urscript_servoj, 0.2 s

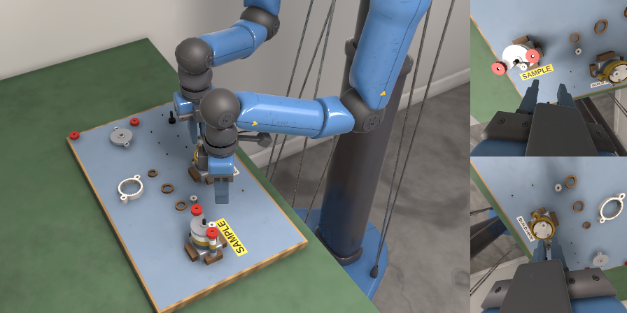R joints -32 2 110 0 -112 -46, 383 -24 134, 0 0 -100, 98 -20 0, 14. L joints -10 0 113 0 -112 -19, 417 157 136, 0 0 -100, -49 -87 0, 39. Torso joints 832. Base. Camera 779 864 1004, -35 -63 -70, -87 49 0
servoj([-0.5651, 0.0356, 1.9125, -0.0027, -1.9471, -0.8076]) # right
rq_move(218) # right
servoj([-0.1719, -0.0055, 1.9639, -0.0004, -1.9619, -0.3354]) # left
rq_move(149) # left
set_torso([0.832])
set_base([0.000, 0.000, 0.0000])

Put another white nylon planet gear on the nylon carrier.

servoj([-0.5649, 0.0276, 1.8948, -0.0022, -1.9211, -0.8081]) # right
rq_move(255) # right
servoj([-0.1728, -0.0059, 1.9648, -0.0006, -1.9622, -0.3347]) # left
